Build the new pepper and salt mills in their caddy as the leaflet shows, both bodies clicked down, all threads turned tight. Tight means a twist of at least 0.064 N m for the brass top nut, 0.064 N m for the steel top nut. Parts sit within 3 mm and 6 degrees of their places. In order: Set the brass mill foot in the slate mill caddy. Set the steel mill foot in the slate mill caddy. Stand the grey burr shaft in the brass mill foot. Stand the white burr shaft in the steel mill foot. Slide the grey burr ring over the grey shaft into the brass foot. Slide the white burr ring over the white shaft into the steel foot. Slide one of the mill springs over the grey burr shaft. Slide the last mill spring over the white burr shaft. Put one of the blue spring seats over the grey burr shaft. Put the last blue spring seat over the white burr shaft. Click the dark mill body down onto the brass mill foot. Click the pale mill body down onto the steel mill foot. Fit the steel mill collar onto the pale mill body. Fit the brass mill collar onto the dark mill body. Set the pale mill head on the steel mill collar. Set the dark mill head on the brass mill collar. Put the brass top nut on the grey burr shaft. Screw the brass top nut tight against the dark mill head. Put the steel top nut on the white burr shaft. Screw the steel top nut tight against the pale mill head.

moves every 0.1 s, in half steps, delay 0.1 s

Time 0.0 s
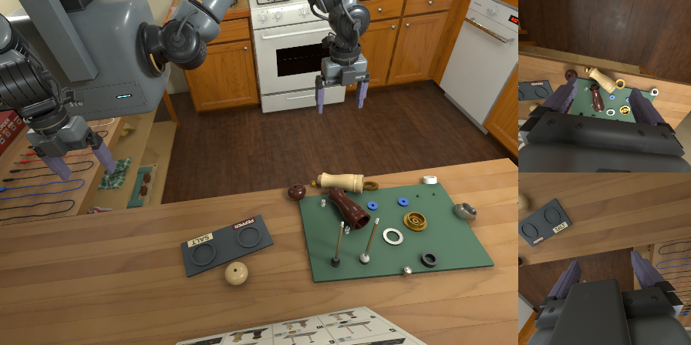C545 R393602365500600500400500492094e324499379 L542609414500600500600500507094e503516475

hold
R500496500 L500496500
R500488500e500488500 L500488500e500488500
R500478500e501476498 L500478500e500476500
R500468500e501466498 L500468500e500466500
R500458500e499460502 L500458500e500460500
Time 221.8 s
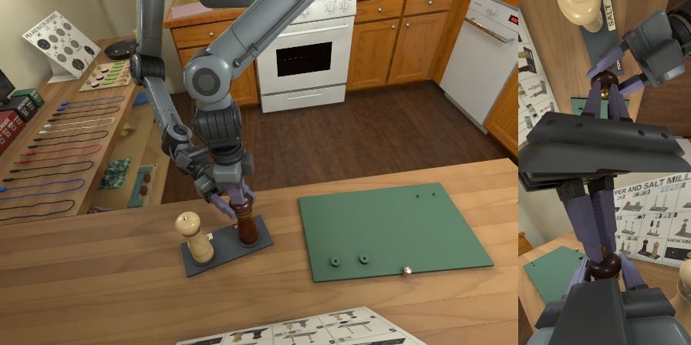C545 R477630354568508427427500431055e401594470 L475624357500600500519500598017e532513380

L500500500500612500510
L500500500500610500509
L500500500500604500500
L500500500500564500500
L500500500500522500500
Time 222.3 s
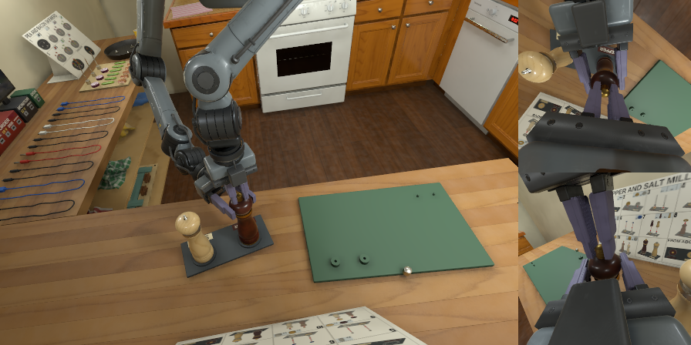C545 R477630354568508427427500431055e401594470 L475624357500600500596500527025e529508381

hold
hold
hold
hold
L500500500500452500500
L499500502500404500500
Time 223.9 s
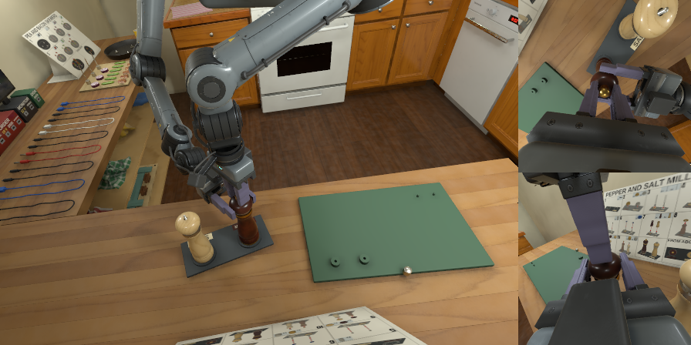C545 R477630354568509427427500431055e401594470 L475624357500600500425500566026e538525379

L500500500500390500500e506520502
L500500500500390500500e496504499
L500502500501388498500e499500502
L500500500500388500500e498498499
L500500500500388500500
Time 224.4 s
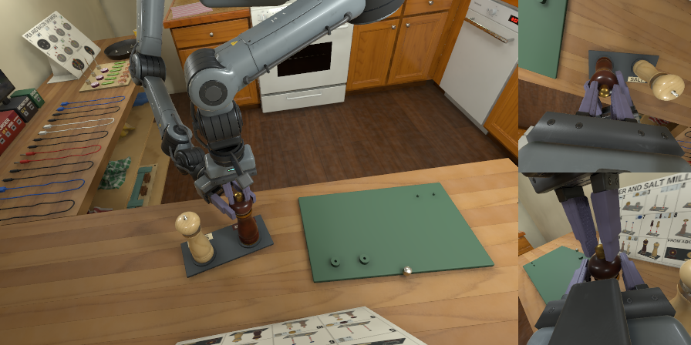C545 R477630354568508427427500431055e402594470 L475624357500600500406500466026e539529379

L500498500500388500500e500500500
L500500500500388500500e496492499
L498500499500388500500e497496500
L500502503501388498500e499502502
L502500501500388500500e498502499
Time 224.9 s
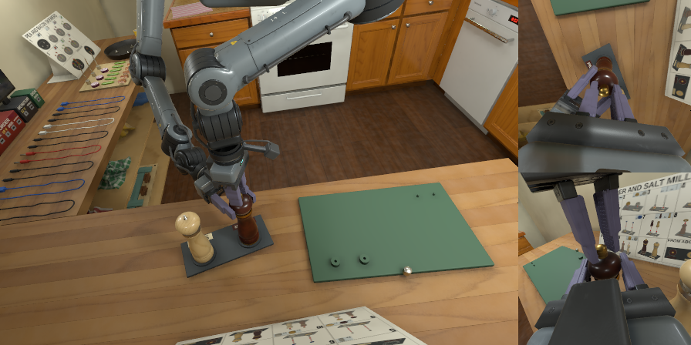C545 R477630354568508427427500431055e402594470 L475624357500600500495500400026e539529379

L500498500500388500500e500496500
L500500500502388501474e498500499
L498500499500388500500e502500501
L500502500500396500500e500504500
L500500500500436500500
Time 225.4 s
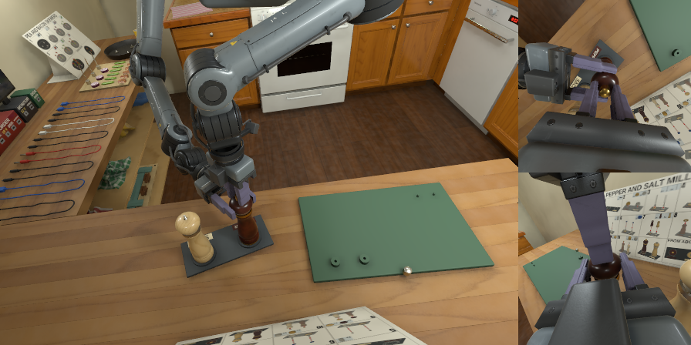C545 R477630354568508427427500431055e401594470 L475624357500600500579500438026e539529379

L502500501500478500500
hold
hold
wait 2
L500500500500546500500
L500500500500594500500
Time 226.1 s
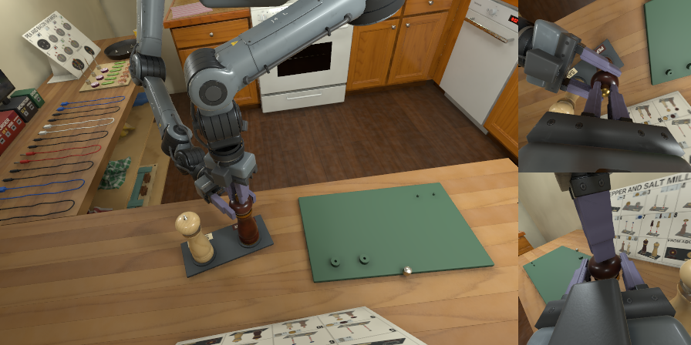C545 R477630354568508428427500431055e401594470 L475624357500600500589500454017e539530379

L499500502500610500500e491472498
L499500502500610500500
L500500500500610500500
L500500500500612500500e489468501
L500500500500612500500
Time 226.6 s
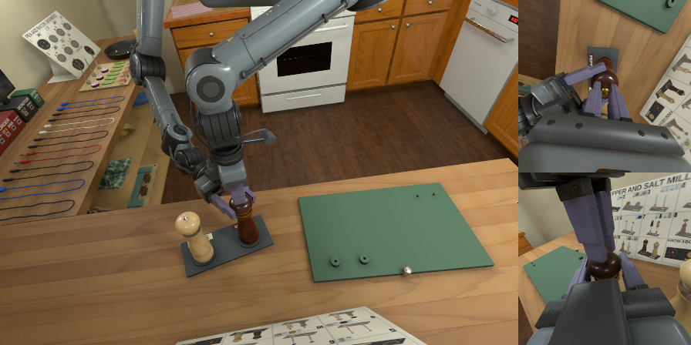C545 R477630354568508427427500431055e402594470 L475624357500600500511500401017e537523379

L500500500500610500500
L500500500500610500500
L500500500499610502500e485464503
L500500500499610502500e487470503
L500500500498612499500e494488501
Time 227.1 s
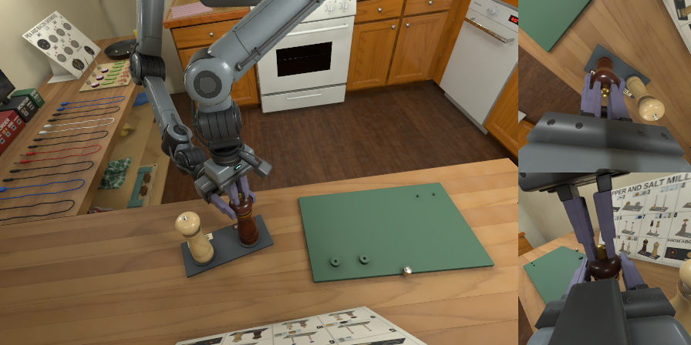C545 R477630354568508427427500431055e402593470 L475624357500600501419500442017e533515380

L500500500498612499500e500500500
L498500499500610500500e504502498
L498500499500610500500e497498500
L498500499499612502500e503496500
L498500499499612502500e506504499
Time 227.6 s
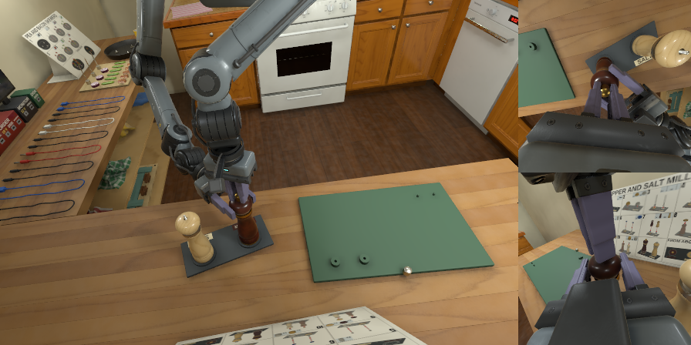C545 R477630354568508427427500431055e401594470 L475624357501600500415500552017e532513380

L500500500500610500500e500500500
L498500499500610500500e497496500
L498500499502612501500e504500498
L500500500500612500500e500502500
L499500502499610502500e503498500
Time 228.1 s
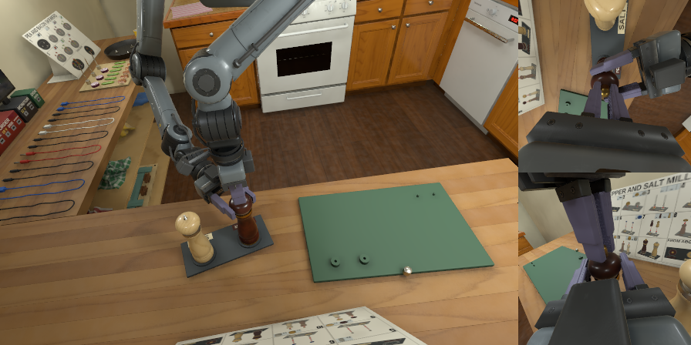C545 R477630354568508427427500431055e402593470 L475624357500600500504500600017e532513380

L497500500500610500500e500500500
L498500499500612500510
L497500500500612500500
L499500502500604500500
L499500502500564500500
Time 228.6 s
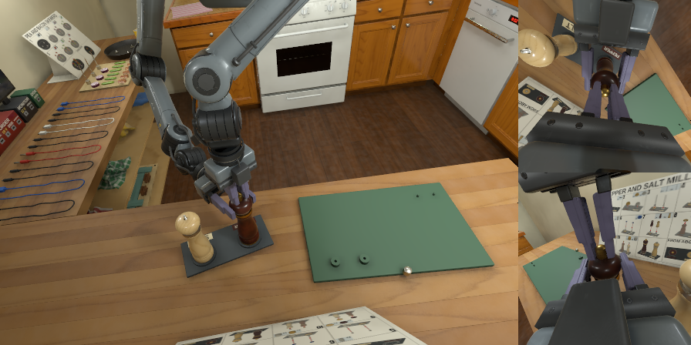C545 R477630354568508427427500431055e401594470 L475624357500600500584500554017e530511380

L503500500500522500500
hold
hold
L500500500
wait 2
L500500500500452500500
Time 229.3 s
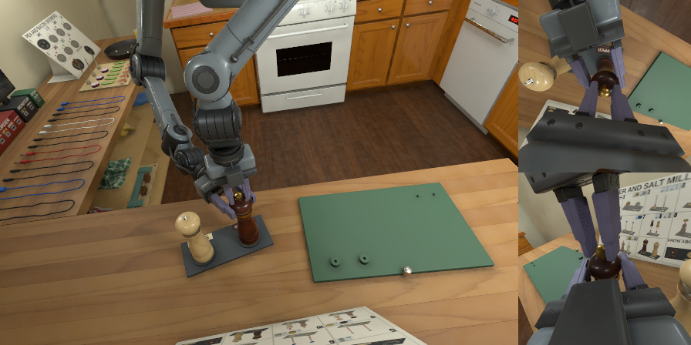C545 R477630354568508427427500431055e401594470 L475624357500600500596500528027e529508381

L500500500500404500500
L501500498500388500500
L500500500500388500500
L499500502500390500500
L500500500500388500500
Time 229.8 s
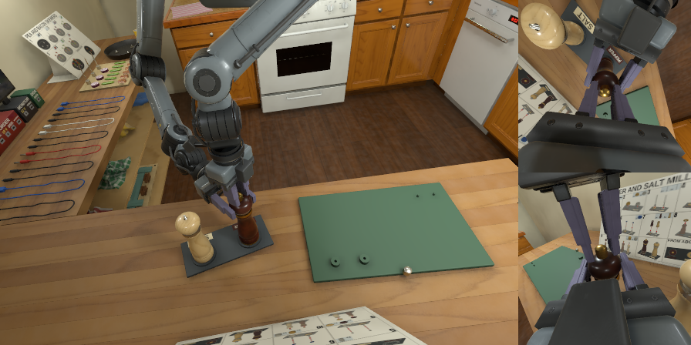C545 R477630354568508427427500431055e401594470 L475624357500600500548500588027e533515380

L501500498500388500500
L500502500500388500500
L499502502500388500500
L500500500500388500500
L501500498500388500500
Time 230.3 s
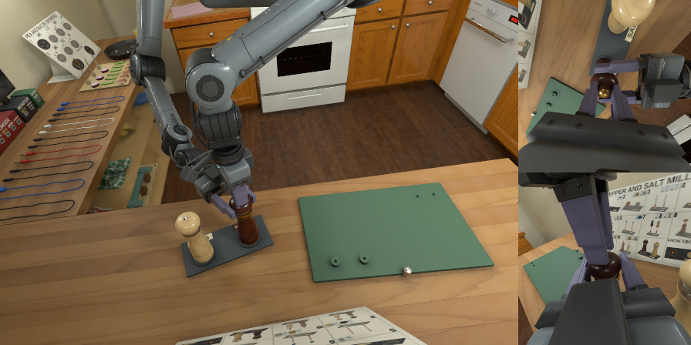C545 R477630354568508427427500431055e401594470 L475624357500600500446500584027e537524379

L500500500500390500500
L499500502501390498500e505520504
L500500500501388498500e499504502
L500500500500388500500e498500499
L500500500500388500500e498496499
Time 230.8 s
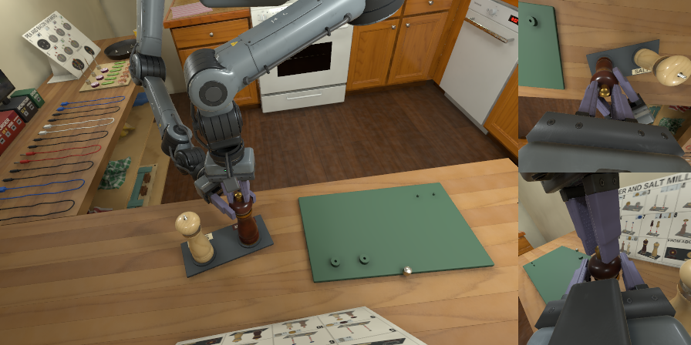C545 R477630354568508428427500431055e402594470 L475624357500600500400500493027e539529379

L500500500500388500500
L500500500500388500500e500500500
L502502501500388500500e498494499
L498500499500388500500e496496499
L500500500500388500500e500502500
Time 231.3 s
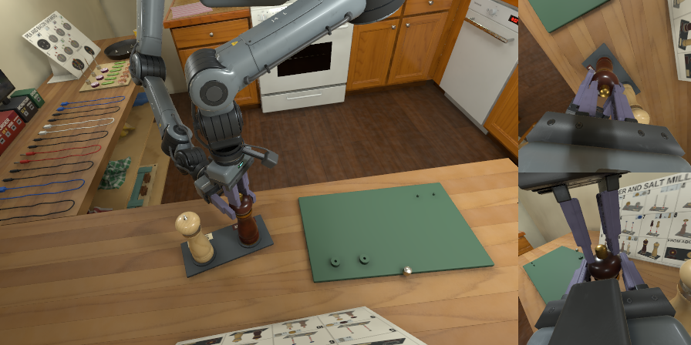C545 R477630354568508427427500431055e402594470 L475624357500600500459500409027e539529379

L500500500500388500500e500502500
L502500501501388498500e497498500
L500500500500388500473e502504501
L500500500500388500500e500500500
L499500502502396501500e498500499
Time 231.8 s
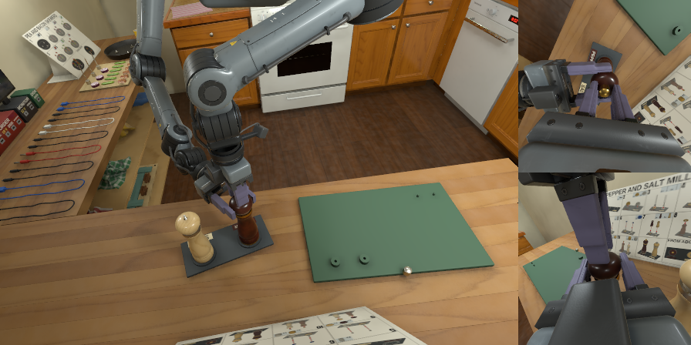C545 R477630354568508427427500431055e402594470 L475625357500600500568500427027e539529379

L498498499500436500500
L500500500500478500500
hold
hold
hold
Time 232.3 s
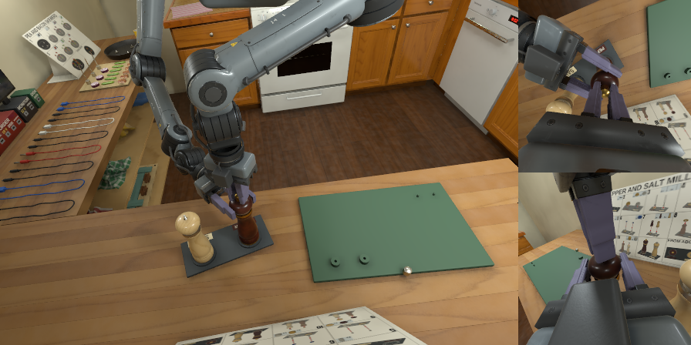C545 R477630354568508427427500431055e401594470 L475625357500600500591500459017e539530379

hold
L500498500500546500500
L500498500500594500500
L500500500500610500500e491470498
L500500500500610500500
L500500500500612500500
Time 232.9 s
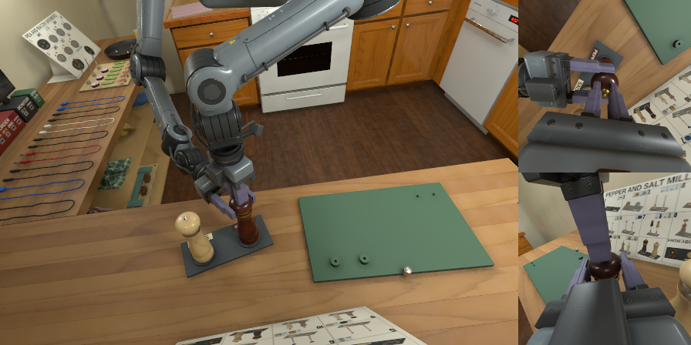C545 R477630354568508427427500431055e401594470 L475624357500600500555500417017e538526379

L499500502500612500500
L499500502500610500500e486468499
L500500500500610500500
L500500500499612502500
L500500500499612502500e487468503
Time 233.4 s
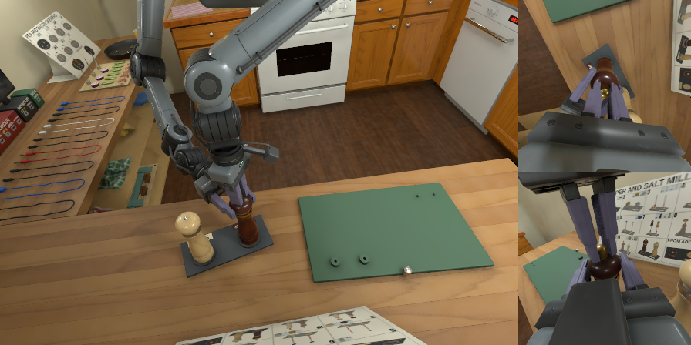C545 R477630354568508427427500431055e401594470 L475625357500600500445500417017e534517379

L500500500500610500500
L499498502500610500500e490488502
L500498500500610500500e500502500
L500498500500610500500e500502500
L498500499499612502500e503498500
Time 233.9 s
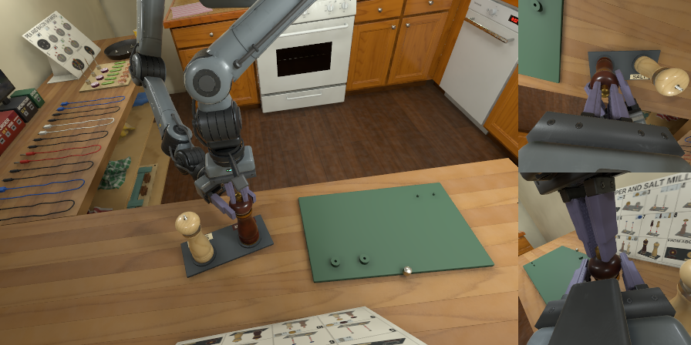C545 R477630354568509427427500431055e401594470 L475625357500600500400500507017e532514380

L498500499499612502500e503498500
L500498500500610500500e500502500
L500498500500610500500e500498500
L500500500500612500500e500496500
L500498500500612500500e503504500
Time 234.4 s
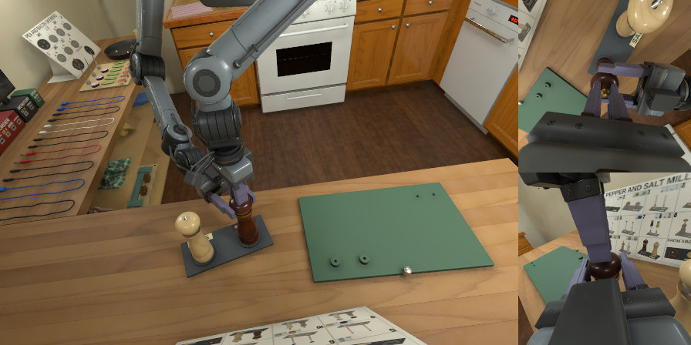C545 R477630354568508427427500431055e402594470 L475625357500600500448500586017e532513380

L500498500500610500500e503504500
L498498499500610500500e500496500
L498498499500612500500e500496500
L500498500500612500500
L500500500500612500500
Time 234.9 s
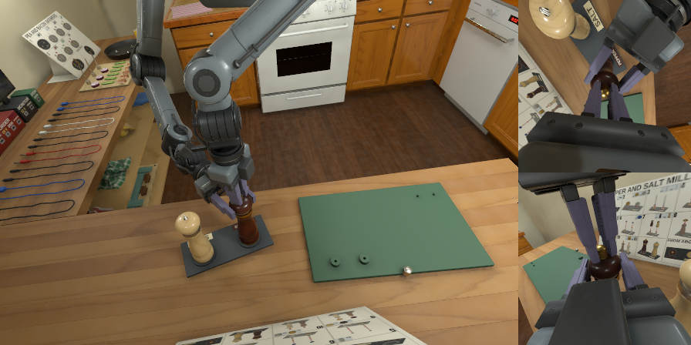C545 R477630354568508427427500432055e402594470 L475625357500600500550500587017e532514380

L500500500500604500500
L500500500500566500500
hold
L500500500500504500500
hold
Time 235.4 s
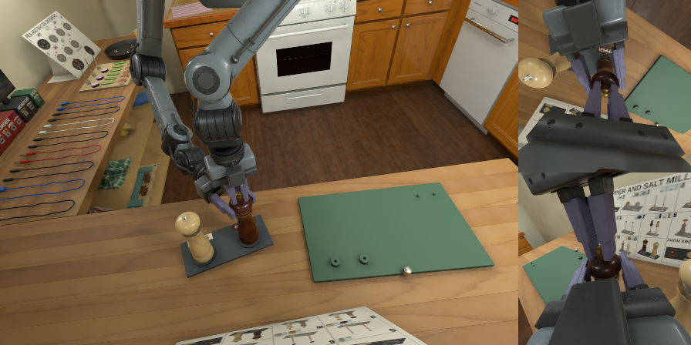C545 R477630354568508427427500432055e402594470 L475625357500600500594500533017e529509381

hold
L500500500500500500510
hold
hold
hold
L500500500
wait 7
R500500500500500500523 L500480500
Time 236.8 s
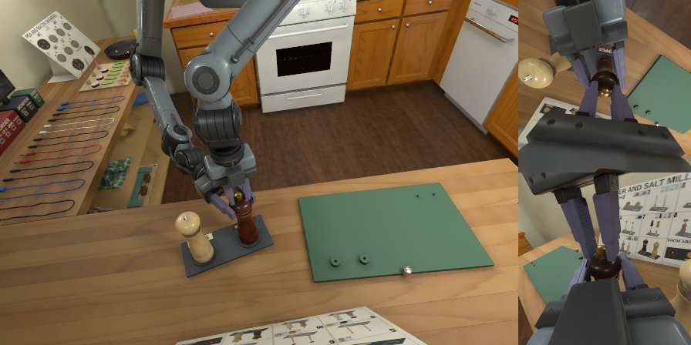C545 R477630354568508427427500431055e401594470 L475625357500600500594500533027e529509381

L500462500
L504460498500498500500
L510470498500492500507
L525482492500480500500
L543496486500470500500
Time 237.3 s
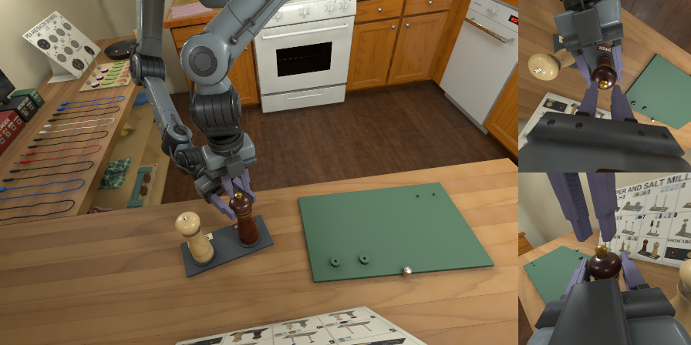C545 R477630354568509427427500431064e401594470 L476617357500600500593500536027e532503381

L562514481502456501500
R499500502 L576526476502444501500
R490500512 L587534472500436500500e577546493
R477500525 L591536470500432500500e577550498
R463502539 L592538472500432500500e572544504
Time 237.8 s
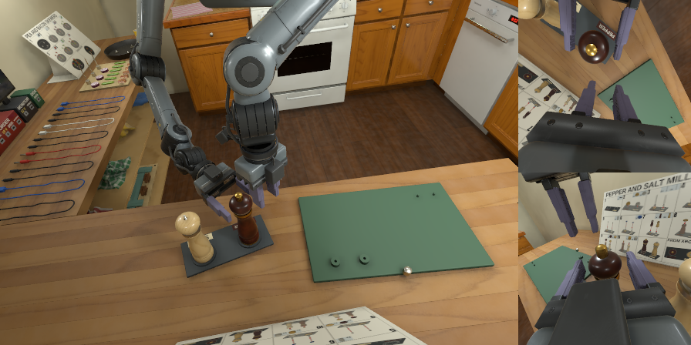C545 R476630355568508428427500431078e400594471 L493621350500600500568500573034e548509379

R458500543 L591538470500432500500e563534507
R458500536500502500500 L591538470500432500500
R462498521500504500500 L591536470500432500500
R448498504500508500500 L592536469500432500500
R427500492500512500500 L592538469500432500500
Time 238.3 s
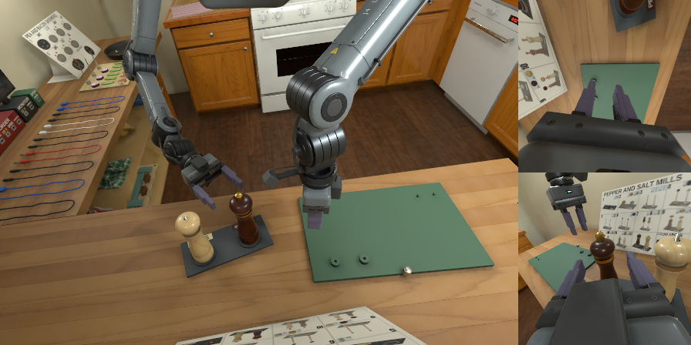C545 R464630365566509426426500433078e390594483 L522632341500600500502500600034e569521382

R407500481500518500500 L591538470498432499500
R403500473498520499500 L591538470498432499500
R421500470498518499500 L590538468500432500500
R444500470500514500500 L592538469500434500500
R473500473 L591538470500434500500
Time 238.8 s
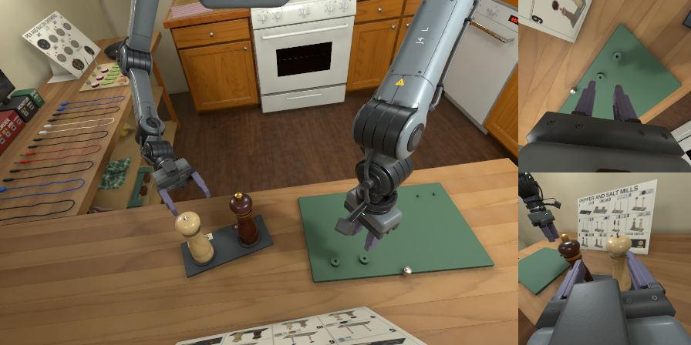C545 R441630359554508416416500446078e387593485 L547643333500600500440500580034e577531386

R490500477500504500500 L587540472500436500500
R500500484 L573542477500444500500
L558542482498456499500
L534540489498474499500
L518534494500488500500
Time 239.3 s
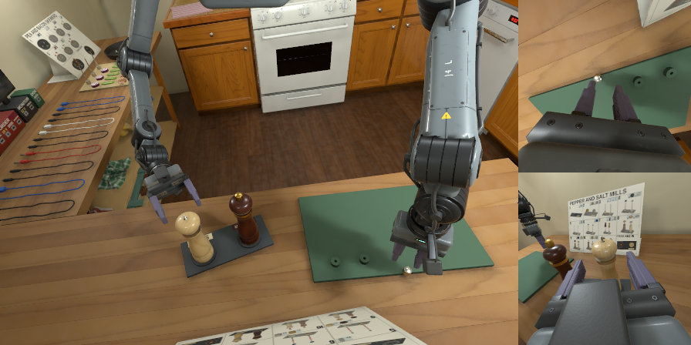C545 R439630355552508415414500448078e388593483 L566653327500600500409500542034e575540387

L505520497500496500500
hold
hold
hold
hold
R508500486 L501518498
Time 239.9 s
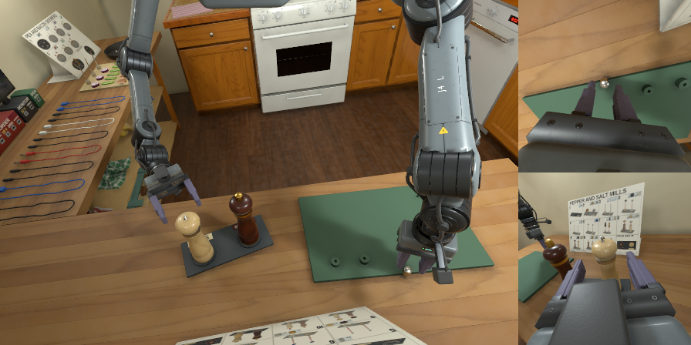C545 R439630355552508415414500448078e388593483 L568658326500600500407500537034e572545387

R518500471 L501534498
R525498459 L501536498
R529498454 L501528498498500499466
R526500462 L500516500
R516500474 L501506498
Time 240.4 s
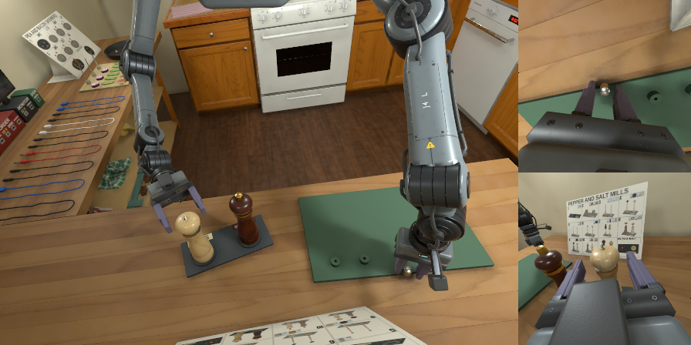C545 R445630345552508415415500448078e394593473 L568665326500600500407500537034e565552388

R507500488
hold
hold
R499502502500500500460
R500502500500500500460
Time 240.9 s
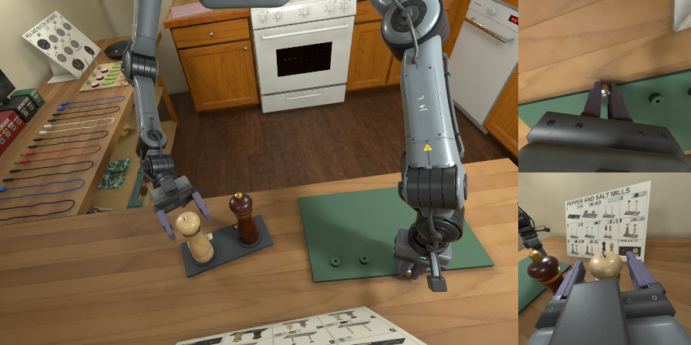C545 R447630343552508415415500448078e396593471 L569666325500600500407500537017e565552388

R500500500500500500460
hold
R498500499500500500460
R500500500500500500460
R500500500502500501490
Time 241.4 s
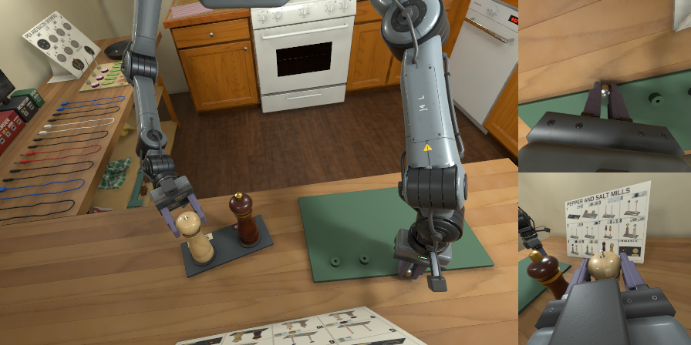C545 R446630343552508415415500448055e396593471 L569666325500600500407500537017e565552388

R500500500500500500490
R500500500500500500490
hold
hold
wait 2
L500482500
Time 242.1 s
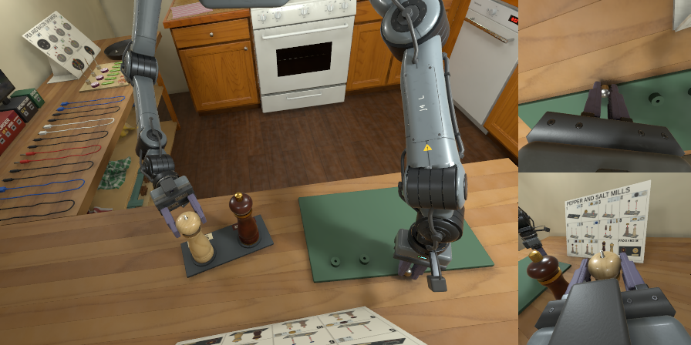C545 R447630343552509415415500448055e395593471 L569666325500600500407500537017e565552388

L497464500500498500500
L492456501502490501500
L479460504502480501500
L459462506500466500500
L442464508500452500500
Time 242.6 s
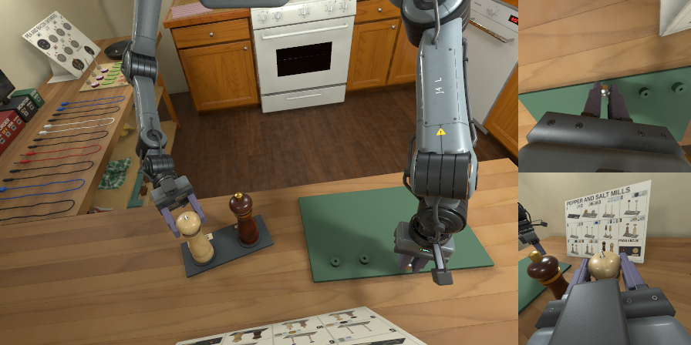C545 R447630343552509415415500448055e395593471 L566658326500600500404500529017e572545387

L424468511500436500500
L410470512500424500500
L405472513502418501500e479498494
L405472513502416501500e474500494
L405472513500416500500e469504490
